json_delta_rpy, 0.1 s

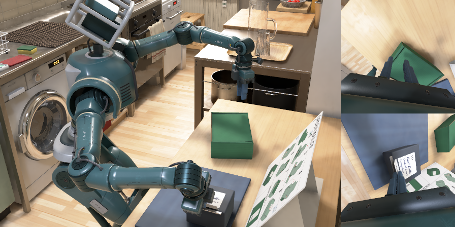R 417 -513 919, 18 53 -83, 27 78 56, 0. L 580 114 960, 1 0 -100, 37 -93 0, 28. Base. Camera 402 -1393 1682, -7 88 -47, 100 7 -2

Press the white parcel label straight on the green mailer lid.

{"right": {"position": {"x": 0.8, "y": 2.3, "z": 5.3}}}
